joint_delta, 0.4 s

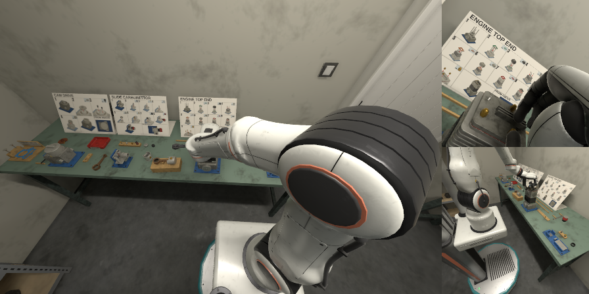R joints -41 3 132 -100 42 108, 551 251 1039, 30 -4 -95, 95 -8 30, 4, tips 24 48 155, 25 86 157, 9 62 105, -14 57 94, -30 56 84. Torso joints 571. Base. Head 3 49. Camera 18 161 1634, 65 3 -76, 5 -100 0

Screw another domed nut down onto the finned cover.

R543475537400387575501t500500500i500500500m500500500r500500500l500500500 B500500500
